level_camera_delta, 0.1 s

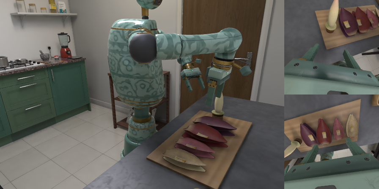R 262 274 700, -11 99 8, -62 0 -79, 90. L 307 366 1106, 26 76 -59, -91 -1 -41, 80. Base. Camera 512, -1 34 94, 100 4 0

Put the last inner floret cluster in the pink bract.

done
